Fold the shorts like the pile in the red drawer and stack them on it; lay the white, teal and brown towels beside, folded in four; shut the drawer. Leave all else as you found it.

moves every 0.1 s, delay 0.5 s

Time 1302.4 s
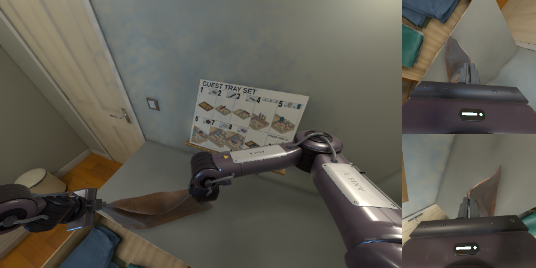C543 R497640319490587549528550418004e574565305 L405639297494593537477463590003e377520228 E500543

B443518478
R501500501500501500500 B440519476
R501500501 B440519475
B440519475
B443519477
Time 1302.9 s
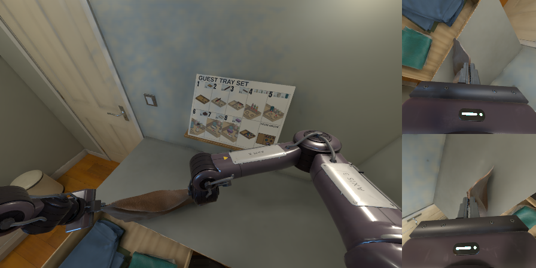C543 R497639318490587549529550418004e573565308 L405638296494593537477462590003e378519229 E500543

B447517479
B454514481
B462512484
B471509488
B481506492
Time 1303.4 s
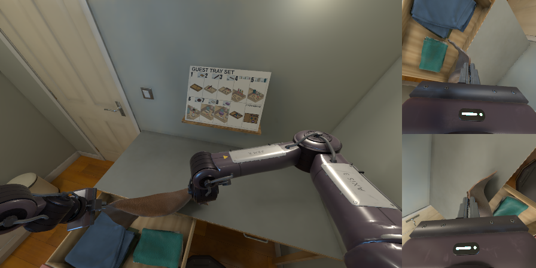C543 R497640320490587549528550418004e573565309 L405639297494593537477462590003e378520231 E500543

B492503497
B497505497
B497512493
B493524487
B489534482
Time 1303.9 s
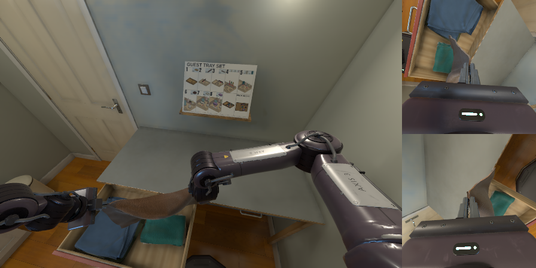C543 R498639321490586549528550418004e574566308 L405639298494592538477462590003e377520231 E500543

B487542478
B486547476
B485549475
B485548474
B487545475
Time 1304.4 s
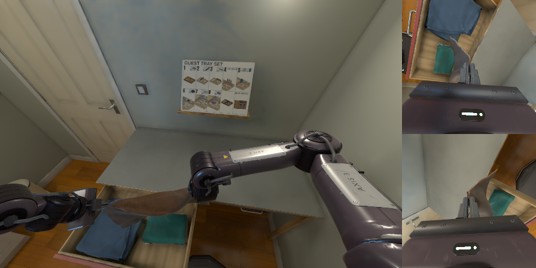C543 R496640319490587549528549418004e572565304 L404638296494593537477463590003e376520226 E500543

B489539479
B491532483
B493522488
B496512494
hold
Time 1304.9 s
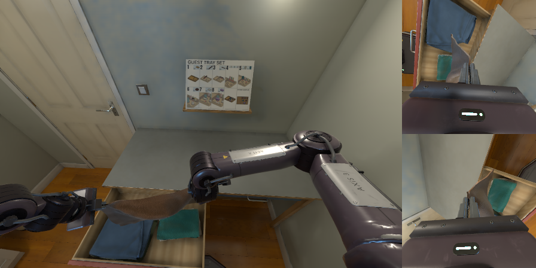C543 R498640320491587549528550418004e576565307 L405639298494593537477462590003e380520228 E500543

hold
hold
hold
hold
hold
